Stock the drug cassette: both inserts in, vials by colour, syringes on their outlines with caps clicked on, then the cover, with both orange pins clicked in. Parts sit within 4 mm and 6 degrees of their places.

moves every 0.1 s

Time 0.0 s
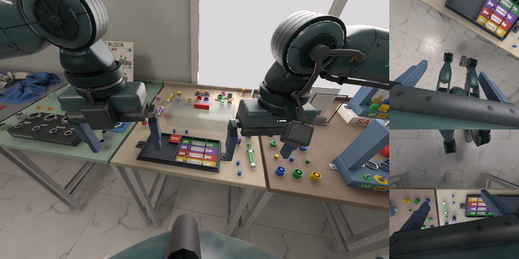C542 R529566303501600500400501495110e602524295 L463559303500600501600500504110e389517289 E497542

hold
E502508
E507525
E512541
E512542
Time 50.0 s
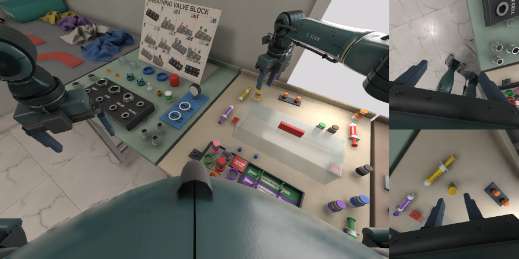C552 R564595381500600500592500540042e584536308 L429581306500600500592500540110e366531265 E500552

R502501504
R500500501
hold
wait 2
R496506502500500499493
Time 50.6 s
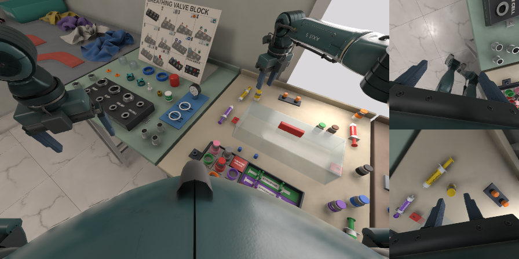C552 R564596382499600500592500540042e583536309 L429581306500600500592500540110e366531265 E500552

R493514504
R494522504
R497524502
R499522500
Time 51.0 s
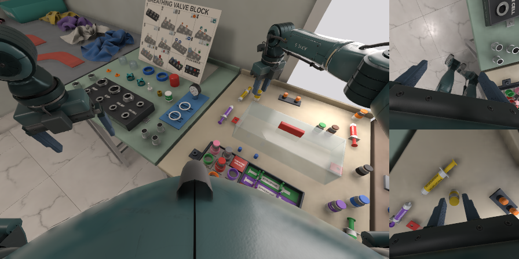C552 R562605383500600500592500540035e579540310 L429581306500600500592500540110e366531265 E500552

R500517500
R500510500
hold
hold
R500500500500500500483
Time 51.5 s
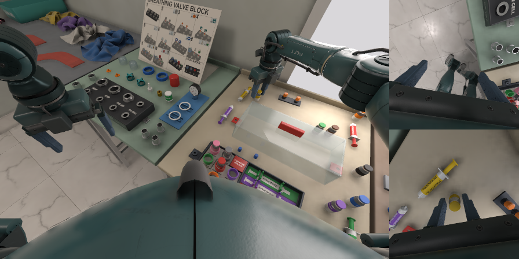C552 R562608383500600500592500540035e578542310 L429581306500600500592500540110e366531265 E500552

R500500500
hold
hold
hold
hold
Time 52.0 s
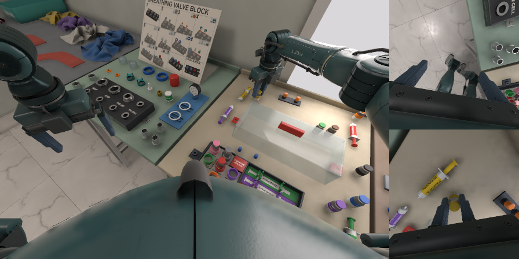C552 R561608383500600500592500540023e578542310 L429581306500600500592500540110e366531265 E500552

hold
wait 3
R500489500
R499477498500499500500
R493462492500496500500
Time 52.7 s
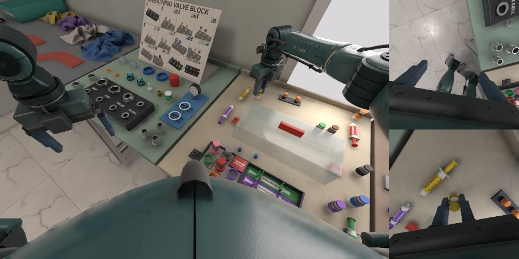C552 R561603383500600500592500540023e579540310 L429581306500600500592500540110e366531265 E500552

R486456483500492500500
R477461470499486501500
R469475459499482501500
R465488453499479501500
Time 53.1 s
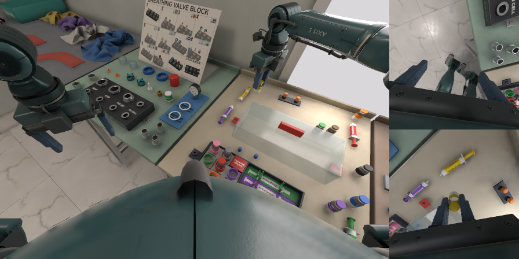C552 R553588371500600500583499556023e590532305 L429581306500600500592500540110e366531265 E500552

R463494451499477501500
R462498450499477500500e512494492
R462499451499477500500e505493496
R462499450499477501500
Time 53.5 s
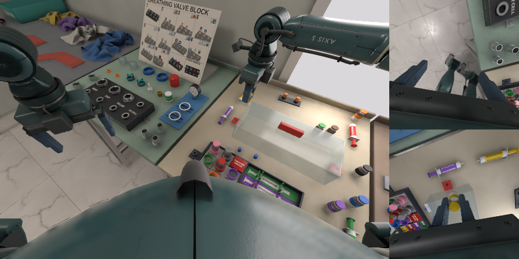C552 R538587350501600501560499580023e595529302 L429581306500600500592500540110e366531265 E500552

R462499449499477501500
R463498451499477501500
R462499451499477500500
R462499450499477500500
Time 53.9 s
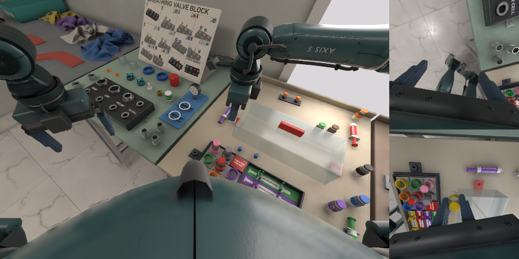C552 R522586329500600500530500595023e593528303 L429581306500600500592500540110e366531265 E500552

R462499450499477500500
R463499451499478501500
R464501451500478501500
R469513457500481501500e470502512
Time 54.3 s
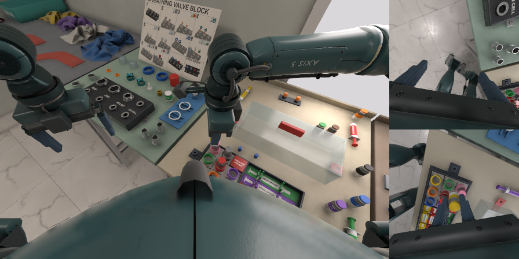C552 R509586311500600500501500600023e582527309 L429581306500600500592500540110e366531265 E500552

R475526465499484500500
R485529480499491500500
R494524493
R499514499
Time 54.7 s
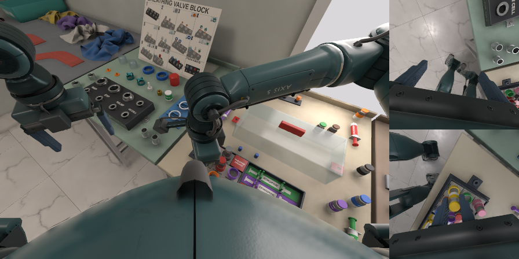C552 R500596299501600500482500598023e573531312 L429580306500600500592500540110e366531265 E500552

hold
hold
hold
R501501500
R501503500
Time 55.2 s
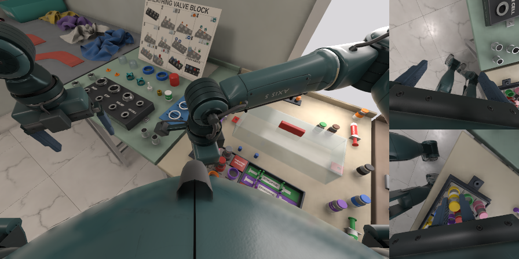C552 R500597299500600500483500598023e573532312 L429580306500600500592500540110e366531265 E500552

R501505499
R500506499
R500506500
R500506500
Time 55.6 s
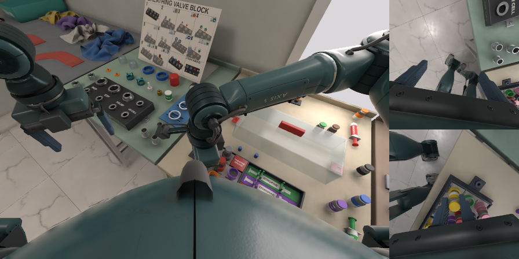C552 R501600299500600500483500598023e573534312 L429580306500600500592500540110e366531265 E500552

R500506500
R500506500
R500506500
R500505500
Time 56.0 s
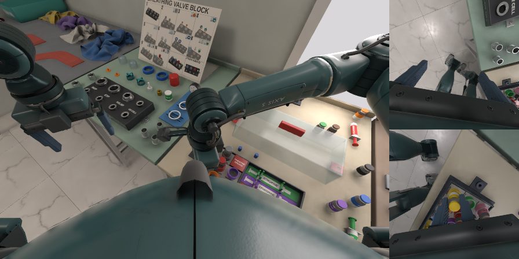C552 R501602299500600500483500598023e573535312 L429580306500600500592500540110e366531265 E500552

R500505500
R500505500
R500504500
R500502500
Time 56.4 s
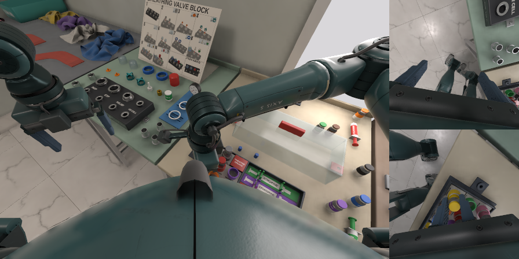C552 R500604299500600500483500598023e573536312 L429580306500600500592500540110e366531265 E500552

hold
hold
R500500500
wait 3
R500500500500500500510
R500501500500500500506
hold
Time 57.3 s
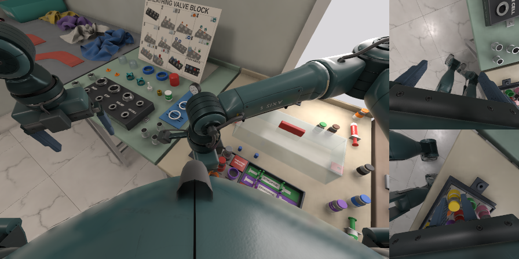C552 R501604299500600500483500598029e573536312 L429580306500600500592500540110e366531265 E500552

hold
hold
hold
R500488500
R502476501500500500513
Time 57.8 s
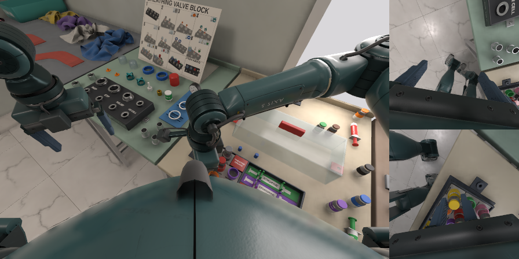C552 R500601299500600500483500598029e573535312 L429580306500600500592500540110e366531265 E500552

R514466506500504500500
R528465511500508500500
R543475517500513500500
R554488521500516500500
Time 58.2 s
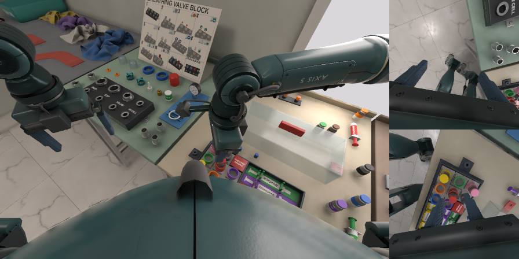C552 R514589304500600500496500600042e586528307 L429580306500600500592500540110e366531265 E500552

R560495523500518500500
R560496523500517499500
R561496523500518499500e544498460
R560496523500518499500
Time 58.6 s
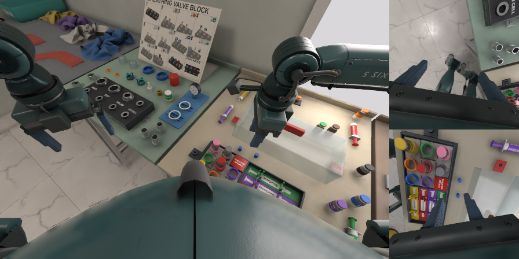C552 R539587314500600500522500597042e608529291 L429580306500600500592500540110e366531265 E500552

R560496522500517499500
R560496522500517499500
R559496522500517499500
R560496523500518499500
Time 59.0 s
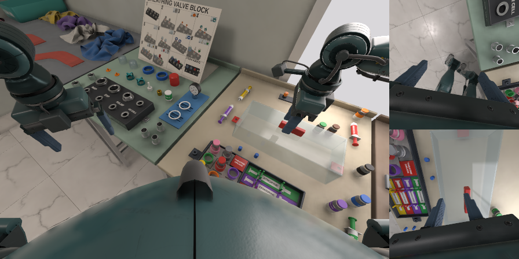C552 R564585323500600500546500589042e620530275 L429580306500600500592500540110e366531265 E500552

R560496523500518499500
R560496523500518499500
R559496522500517499500e506499486
R558498522501517499500e504497490
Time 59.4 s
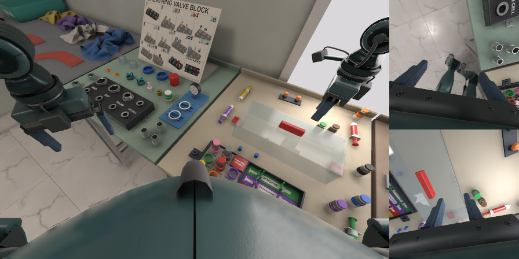C552 R590583332500600499568501574042e624531267 L429580306500600500592500540110e366531265 E500552

R552510519501515499500
R542523515500512499500
R525529509500507499500
R509525505
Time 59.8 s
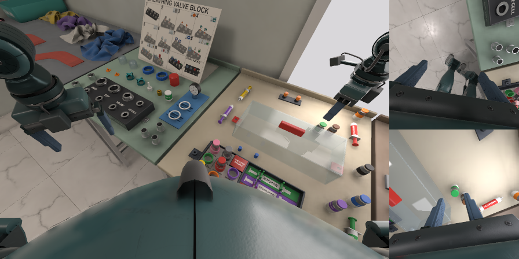C552 R604592338500600499578500563042e625533266 L429580306500600500592500540110e366531265 E500552

R501514501
hold
R500501500500501500500
hold
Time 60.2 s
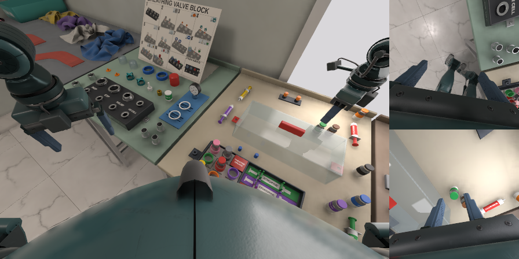C552 R604595338500600500578500562042e625534266 L429580306500600500592500540110e366531265 E500552

R499500500500500500500
R500501500500500500493
R501507499
R501515498
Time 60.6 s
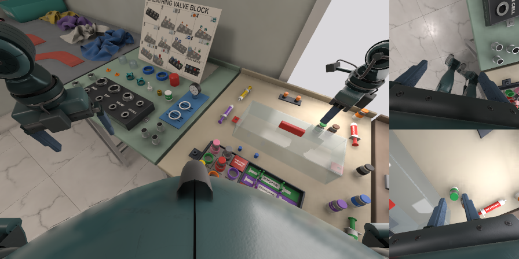C552 R605597338500600500579500562035e625534266 L429580306500600500592500540110e366531265 E500552

R501521498
R500524499
R500521500501499500500
R500516500
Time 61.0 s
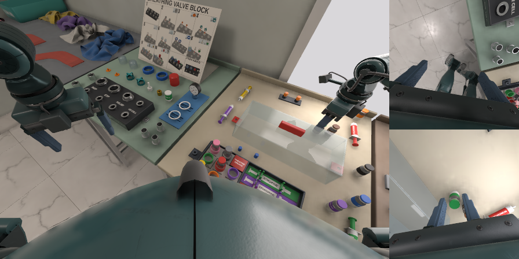C552 R605606338500600500578500562035e625536267 L429580306500600500592500540110e366531265 E500552

R500508499500500500500
hold
hold
R500500500500500500483
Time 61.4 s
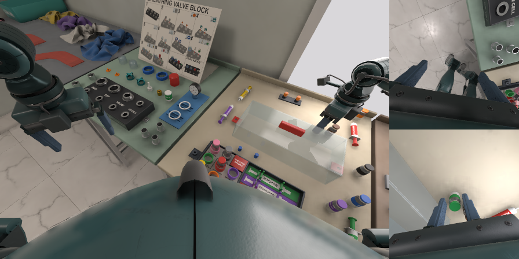C552 R605607337500600500578500562034e625537267 L429580306500600500592500540110e366531265 E500552

hold
hold
hold
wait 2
R500488500
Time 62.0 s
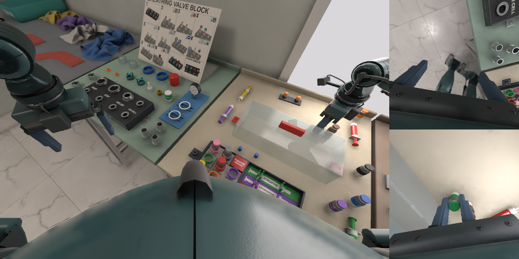C552 R605607337500600500578500562023e625537267 L429580306500600500592500540110e366531265 E500552

R498474500500499500500
R491458499500497500500
R482450496500495500500
R468453491500491500500
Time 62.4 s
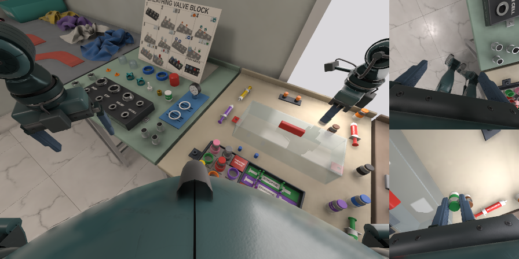C552 R601592337500600500576500565023e625534265 L429580306500600500592500540110e366531265 E500552

R455461487500486500500e497486505
R445476485499483500500
R440487483499482501500
R439495482499481501500
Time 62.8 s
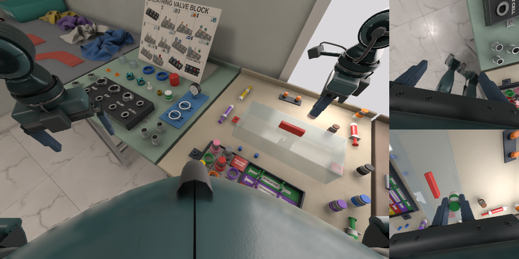C552 R580580330501600500558499581023e623529269 L429580306500600500592500540110e366531265 E500552

R438498482500481501500
R437499482500481501500
R437499481500480501500e480492531
R438499481499481501500e474491535
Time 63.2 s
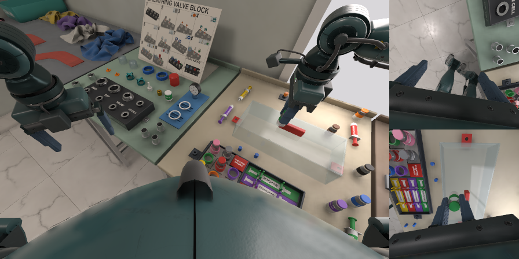C552 R554579322501600501533499594023e616527281 L429580306500600500592500540110e366531265 E500552

R437498481499481501500e468492538
R437498481500481501500e463493538
R438499482500480501500e458493537
R438504482500480501500e452495536
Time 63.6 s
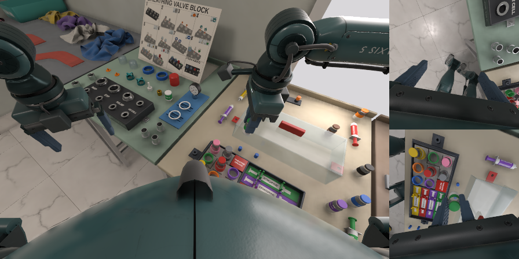C552 R528579314500600500506500600023e601524297 L429580306500600500592500540110e366531265 E500552

R441512482500482501500
R454527485500486500500
R468540490500490501500
R483539495500494501500
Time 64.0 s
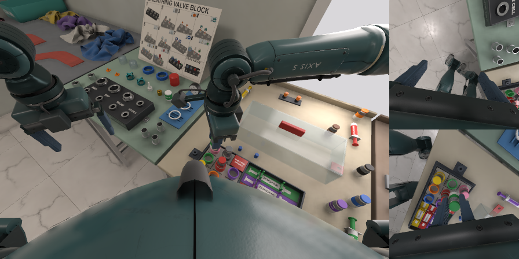C552 R508589308500600500484500599023e583528308 L430580306500600500592500540110e366531265 E500552

R494529498
R499515499
R500505500
hold
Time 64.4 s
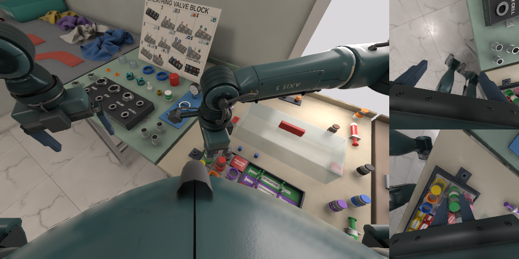C552 R506597308500600500482500598023e581532310 L429580306500600500592500540110e366531265 E500552

hold
R501501500
R501503500
R501505500
R501506500
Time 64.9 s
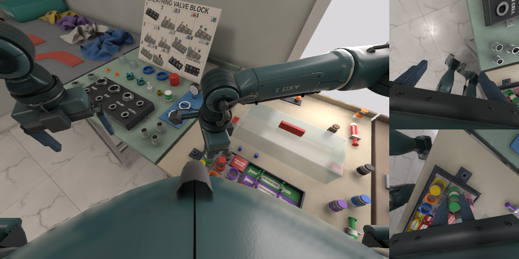C552 R506598308500600500482500598023e581533309 L429580306500600500592500540110e366531265 E500552

R500506500
R500505500
R500505500
R500506500
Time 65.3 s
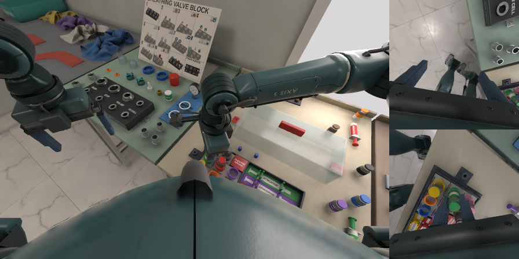C552 R507601308500600500482500598023e581534310 L429580306500600500592500540110e366531265 E500552

R500506500
R500506500
R500505500
R500505500
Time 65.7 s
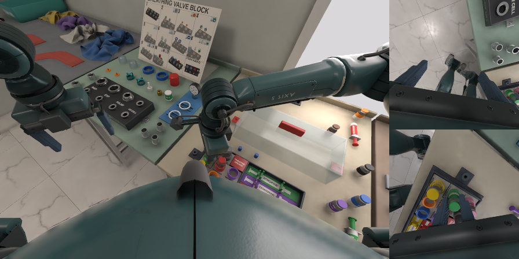C552 R506603308500600500482500598023e581536310 L429580306500600500592500540110e366531265 E500552

R500504500
hold
hold
R500501500500500500510
R500501500500500500506
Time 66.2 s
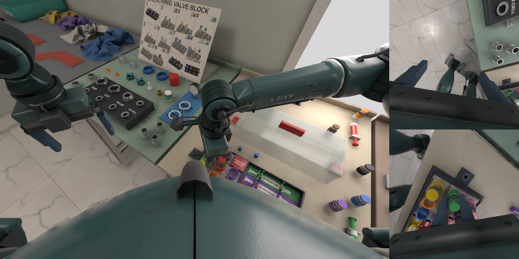C552 R506604308500600500482500598023e580536310 L429580306500600500592500540110e366531265 E500552

hold
hold
hold
hold
R500488500
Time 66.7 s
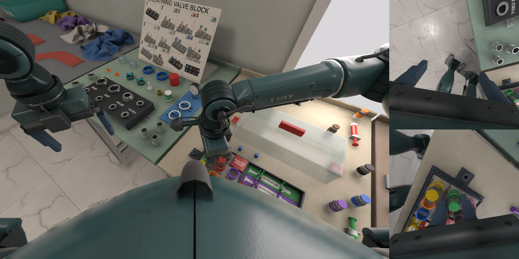C552 R506604308500600500482500598029e580536310 L429580306500600500592500540110e366531265 E500552

R502475500500500500513
R509461503500499500500
R519456507500498499500e519473490
R536467513500497498500
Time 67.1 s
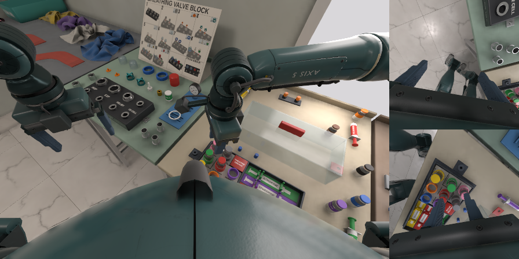C552 R512588309500600501480499598042e585529307 L429581306500600500592500540110e366531265 E500552

R552484517500495498500
R561496519501494498500
R562500520501494498500
R561502519501494497500
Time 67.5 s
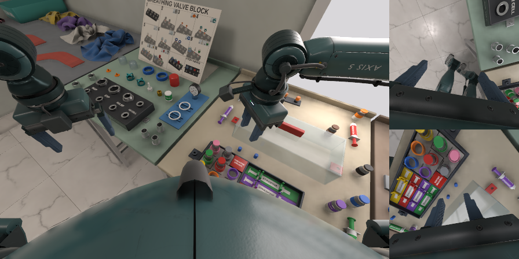C552 R537586317502600501472499596042e604528295 L429581306500600500592500540110e366531265 E500552

R562502520501494497500
R562502520501494497500
R561502519501494498500
R561502519501494498500
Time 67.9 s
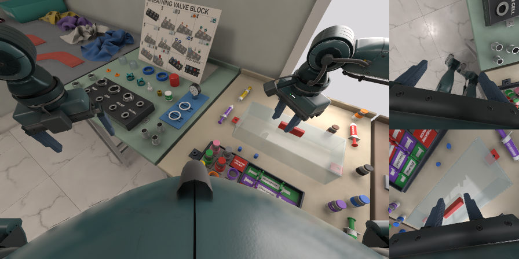C552 R562587326505600503464499593042e618531279 L429581306500600500592500540110e366531265 E500552

R561502520501494497500
R561502520501494497500
R561501520501494497500e509499480
R562501519501494497500
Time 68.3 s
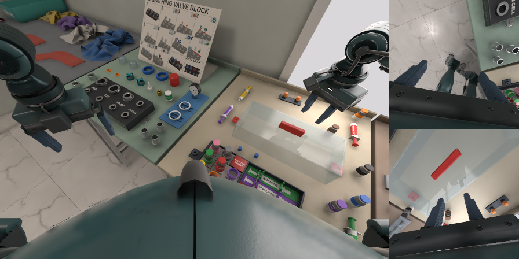C552 R585587333507600504457499590042e624532269 L429581306500600500592500540110e366531265 E500552

R560501519501494497500
R560501519501494497500
R561501520501494497500
R560502519500494498500
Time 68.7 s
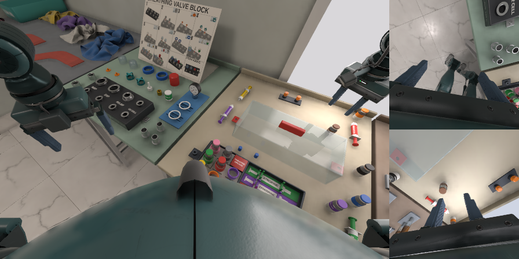C552 R614587342509599507449499586042e625532265 L429580306500600500592500540110e366531265 E500552

R560502519500494498500
R560501520501494497500
R559502519501494497500
R556504519501494497500e489500524
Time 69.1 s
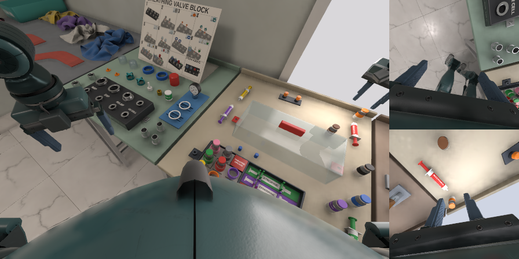C552 R639588350511599508442500581042e623533270 L429580306500600500592500540110e366531265 E500552

R552508517501494498500e486501528
R533514512501496498500
R516518506
R504513503
